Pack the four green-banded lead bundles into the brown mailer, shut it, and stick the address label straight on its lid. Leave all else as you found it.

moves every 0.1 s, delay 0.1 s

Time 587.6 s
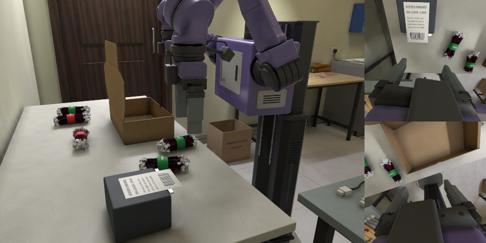C520 R490547495500600500477500597094e487489578 L503551388500600500477500597094e538470459

hold
R500498500 L500498500
R500494500e500494500 L500494500e500494500
R500488500e500487500 L500487500e500487500
R500481500e500480500 L500480500e499479500
R501475501e500475500 L500475500e500475500
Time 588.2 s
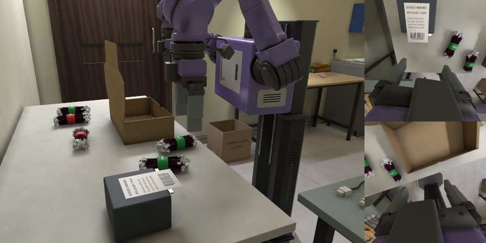C520 R490545494500600500477500597094e487487578 L502549388500600500477500597094e539468459

R500469500e501472500 L500469500e502473500
R500468500e502472500 L500468500e502473500
R500470500e501473500 L501470500e502474501
R500473500e500474500 L501474500e500475500
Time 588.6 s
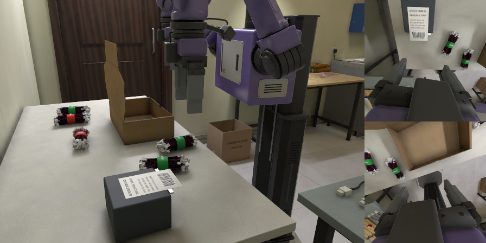C520 R490534495500600500477500597094e487476578 L502538388500600500477500597094e539457460

R500474500e500474500 L500475500e500474500
R500474500e500474500 L500474500e500474500
R500475500e500475500 L500475500e500474500
R500475500e500475500 L500475500e500475500
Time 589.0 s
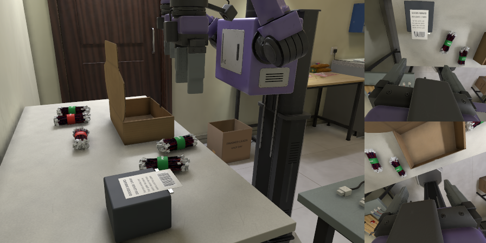C520 R490525495500600500477500597094e487467578 L502529388500600500477500597094e539448460

R500476500e499476500 L500476501e500475500
R500476500e500475500 L500476501e500475500
R500476500e500475500 L500476500e500475500
R500475500e500475500 L500474500e500475500
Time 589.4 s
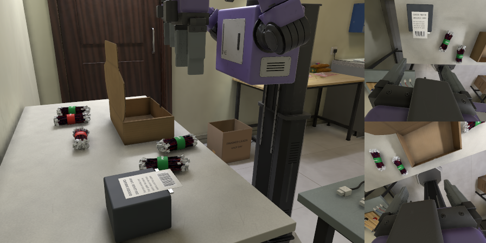C520 R490517495500600500477500597094e487460578 L502522388500600500477500597094e539441460

R500474500e500475500 L500474500e500475500
R500474500e500475500 L500474500e500475500
R500475501e500475500 L500476500e500475500
R500477501e499476500 L500477500e499475500
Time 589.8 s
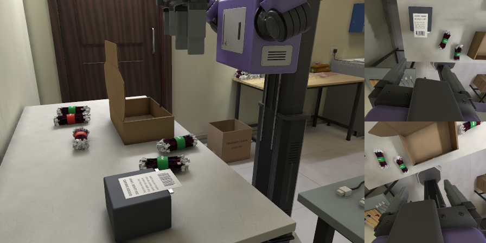C520 R490509494500600500477500597094e487452578 L502513388500600500477500597094e539433460

R500482500e498477500 L501482500e497476499
R500488500e498484500 L501488500e498482500
L500494500
hold
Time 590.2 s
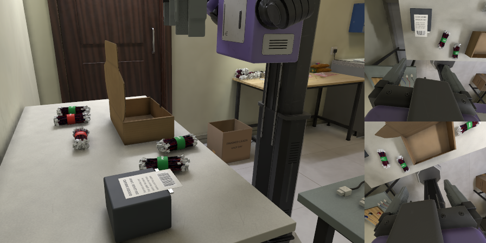C520 R490502495500600500477500597094e487443578 L503506388500600500477500597094e538424459

hold
hold
hold
R501499500
B506500509
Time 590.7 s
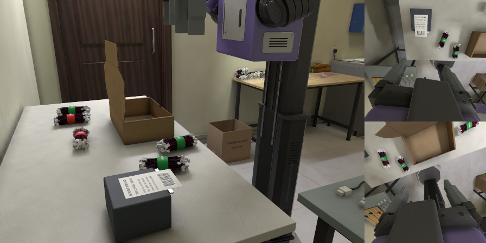C520 R490501495500600500477500597094e487443578 L502505388500600500477500597094e539424459

B516500525
L500501499 B527501543
B533502551
B531501547
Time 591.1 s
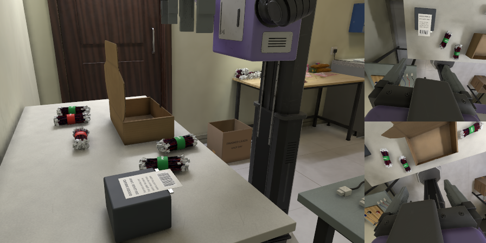C520 R487501489499600500471500596094e478443571 L506505383500600500471500596094e537424456

B521501531
hold
L505495506
L504495506
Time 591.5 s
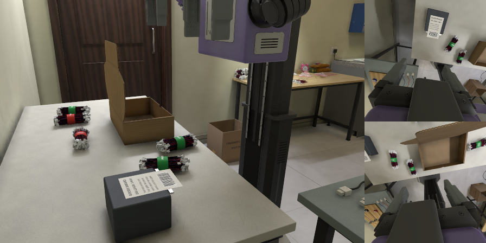C520 R480502476500600501462500592094e465443559 L510506373500600501461500592094e535424450

hold
hold
hold
hold
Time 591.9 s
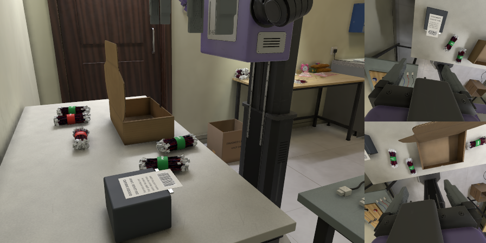C520 R481501477500600500462500592094e465443559 L510505374500600500462500592094e535424450

hold
hold
hold
hold
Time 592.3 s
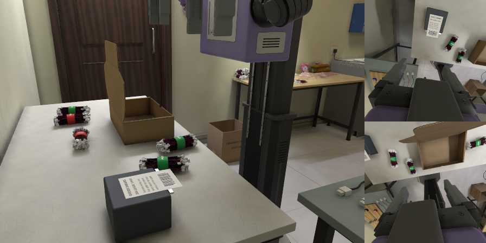C520 R481501477500600500462500592094e465443559 L510505374500600500462500592094e535424450

hold
hold
R499500499499500501500
R494501496497500502500
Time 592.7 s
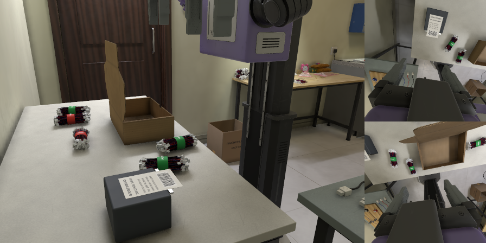C520 R481501477500600500462500592094e465443559 L510506374500600500462500592094e535424450

R487502491494500505500
R480502485491500507500
R474502480488500509500
R469500475485499511500
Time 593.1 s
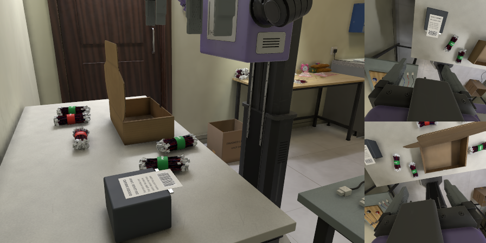C520 R476502473494600493462505592094e464444560 L510505374500600500462500592094e535424450

R464498471482499514500
R460494467479498516500
R457490464476497517500
R456485462474495518500
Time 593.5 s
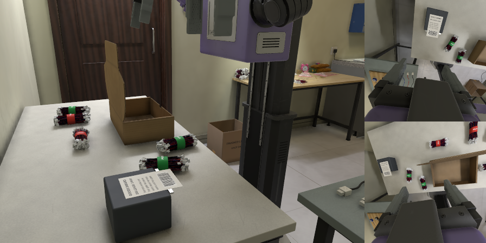C520 R464501463479593471459518589094e462447562 L510505374500600500462500592094e535424450

R457480461472493519500e493510511
R460475461471491520500e494510511
R466469461470488521500e494510512
R475466464470484521500e493513513
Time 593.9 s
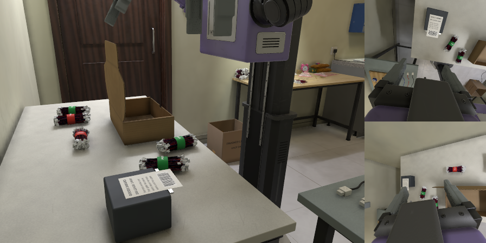C520 R451496451466576445448533579094e460449565 L510505374500600500462500592094e535424450

R485464468470480521500e492515514
R496466473472476521500e492516515
R507470480474473520500e493516515
R518475487478470519500e494516516
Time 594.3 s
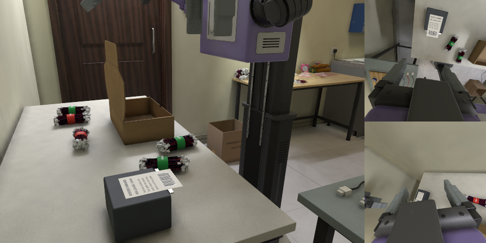C520 R444483438468539414421540547094e457455570 L510505374500600500462500592094e535424450

R525480496481469516500e495515517
R524480506484469510500
R516479517489472502500e499509521
R505479527495475495500e502504523
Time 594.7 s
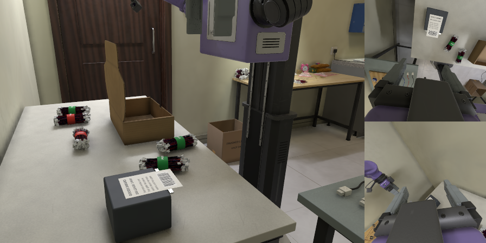C520 R451476437493516402406532512094e456459574 L510505374500600500462500592094e535424450

R498486535503478491500e505500524
R492497543510481490500e506499523
R488509549518484490500e507500523
R482520555525488491500e507500522
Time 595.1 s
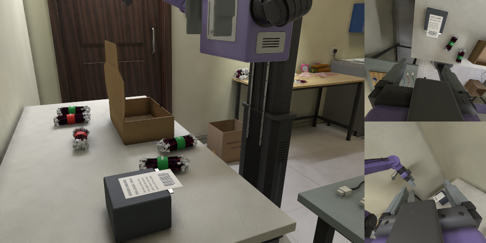C520 R451471449524517404410541485094e458459584 L510505374500600500462500592094e535424450

R476529561531493491500e507501521
R469535567535499492500e507501520
R463538573538504493500e508501520
R458539578540510495500e508500518
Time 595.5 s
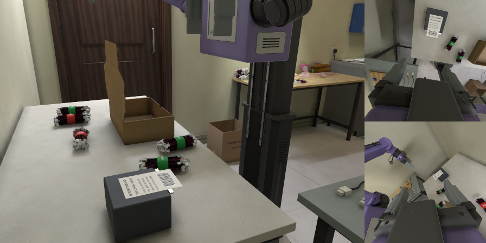C520 R442481470534545418416554495094e460460592 L510505374500600500462500592094e535424450

R455537582540515496500e508500517
R454534585540519498500e507502516
R455529586538521499500e507503515
R457524586536523500500e506503513
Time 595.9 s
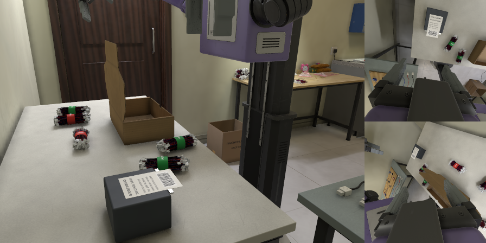C520 R429492495526574438420553529094e463461597 L510505374500600500462500592094e535424450

R459518584534525501500e506502512
R463513580531525502500e506502511
R468509575528524503500e505501509
R473505568524522503500e505502508
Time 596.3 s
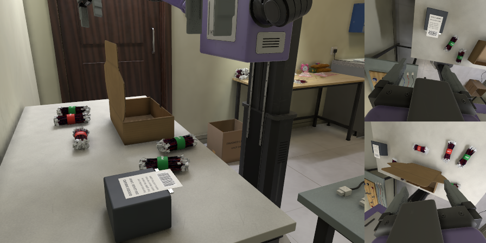C520 R414500523512594467434532568094e465462602 L510505374500600500462500592094e535424450

R478502560521519504500e504501507
R483500551517516503500e504501506
R487499541514513503500e503501505
R491499530510510502500e502501503
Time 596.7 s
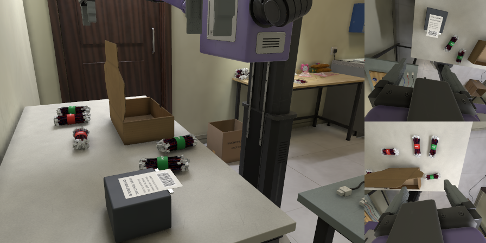C520 R405501547503600492454508588094e466463605 L510505374500600500462500592094e535424450

R494499519507507502500
hold
R499499504
hold
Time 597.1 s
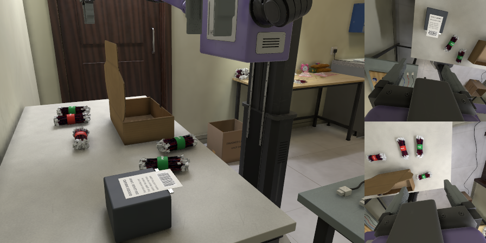C520 R403501553500600500460500592094e467463605 L510505374500600500462500592094e535424450

hold
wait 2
R500500499 L501503501501500499500
L503511504503500496500e498501495
L506524510506501492500e496503488
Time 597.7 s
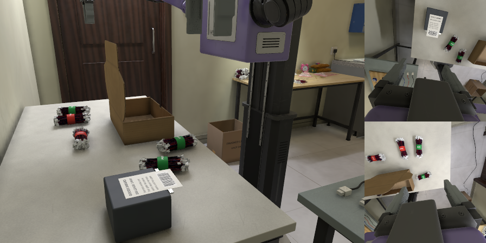C520 R403501554500600500461500592094e467463606 L510505374500600500462500592094e535424450

L509539517509502486500e494505480
L514552525512503481500e491508472
L519562532514505476500e488512464
L524568539516507473500e487517458
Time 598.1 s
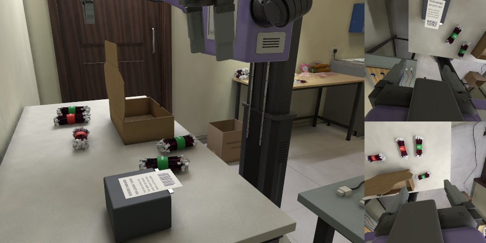C520 R403501554500600500461500592094e467463605 L514520381518598512464496593094e532426441

L528570545516510472500e487523452
L529568549515514472500e489528448
L528564551513517475500e492533445
L523560551511520480500e495539443
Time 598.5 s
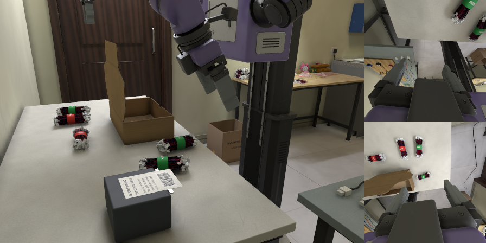C520 R403501553500600500461500592094e467463605 L522541394547585524471489595094e528433428

L516555550509521486500e500544443
L506551548506521495500e505547445
L493546545504519503500e511549448
L481541541501515512500e517550451
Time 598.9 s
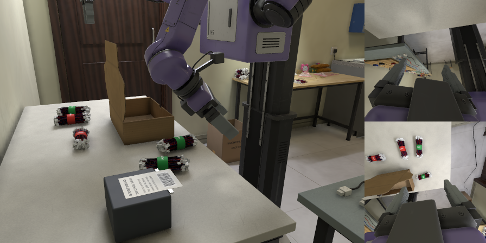C520 R403501553500600500461500592094e467463605 L528561412569570519492482598094e527447408

L469535535499510519500e523550455
L458527527497504525500e529547460
L451519518495498528500e533544465
L446510509494492530500e536541470
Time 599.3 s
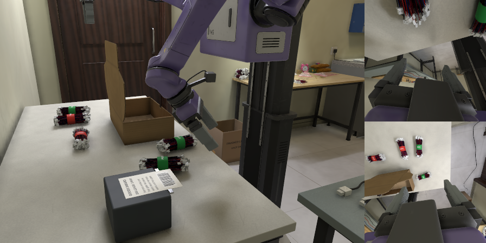C520 R403501553500600500461500592094e467463605 L519574425557581509510482598094e534465393

L446502499493488529500e535535476
L449496490493486528500e535529481
L454492483493485525500e533524485
L462490480494486522500e529518489
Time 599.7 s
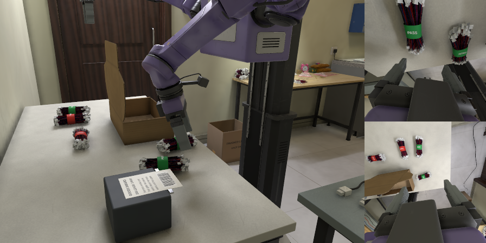C520 R403501553500600500461500592094e467463605 L501576426526596506503493600094e545477384

L470490480495488517500e524515492
L479491484496491513500e518511495
L487494490497494508500
hold
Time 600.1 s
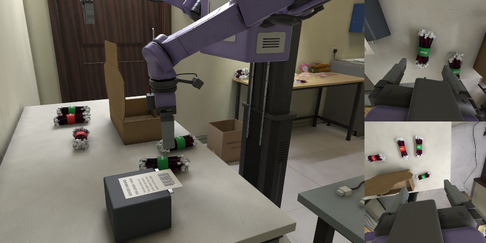C520 R403501553500600500461500592094e467463605 L489573419504600502488499599094e554483381

hold
L500500500
hold
hold
R496515497500501500497 L499513500500501500482
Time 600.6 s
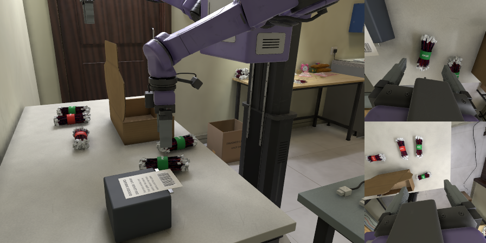C520 R403501553500600500461500592094e467463605 L488572418500600500485500599094e555484381

R490532494500503500500 L498528500500501500470
R483553490500505500494 L498543500
R478565487500505500491e492510493 L498549500500501500496e483519504
R476573485500506500500e482523484 L499546500e485520505
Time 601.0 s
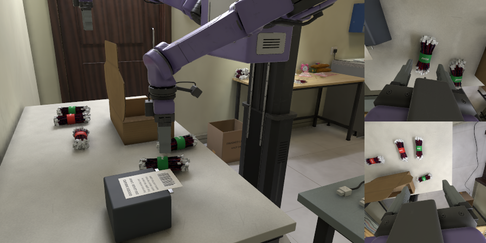C520 R401510552500600500463500593086e465465604 L487580418500600500486500599064e552486381

R476576484500506501495e480527480 L500539501e488518504
R477577484500506501500e479532476 L501525500
R476576485500506501495e481529472 L500511500500500501472
R476576485499507501500e481531468
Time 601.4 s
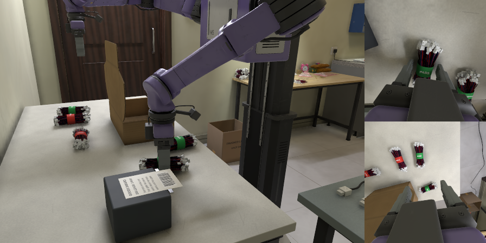C520 R392535546501600500470500595077e458473597 L487594418500600500487500599060e547492383

R477575485499507501497e482534464
R479567486499506501500e486533464 Le501501500
R482556488500504501500e490532466 L500498500500500500492
R487539492500503501500e494523474 L500486500
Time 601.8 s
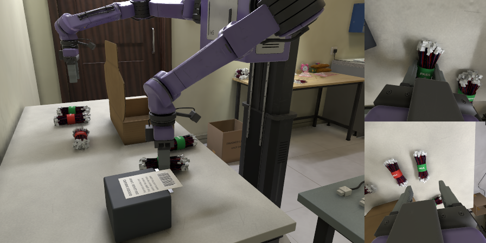C520 R383564541501600500478500598069e451487582 L487595418500600500487500599039e547493383

R492524495 L501470500
R497511498 L500450500
R500504499 L500438503
L496436515500499500500e507476499
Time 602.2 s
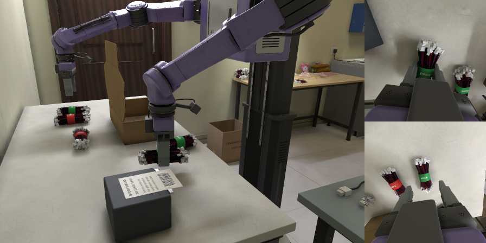C520 R381572539500600500480500598069e451491577 L487583418500600500487500599039e552486381

L491444530500497499500e491478504
R499500500 L484465548500494499500e468483511
L479484562500492499500e450487519
L477498570500492500500e439492528
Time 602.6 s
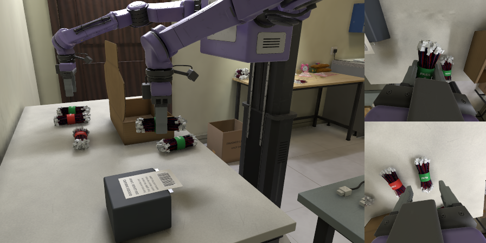C520 R381572539500600500480500598069e451491577 L484567426500600500484500599039e549481382

L477503572500492500500e438496534
L477504572501491501500e442497538
L477504572501491501500e445499543
L477504572501491501500e448501549
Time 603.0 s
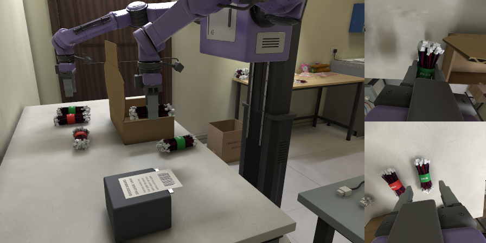C520 R381572539500600500480500598069e451491577 L475567453500600499472501596039e523478397

L478503569501492500500e454502551
L481502559501493500500e464505545
L486502545501495501500
L492501527
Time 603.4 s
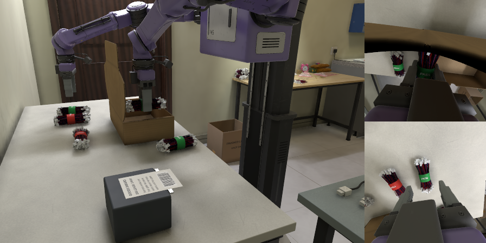C520 R381572539500600500480500598069e451491577 L467568476501600500463501593039e509479413

L496501511500498501500
hold
hold
hold
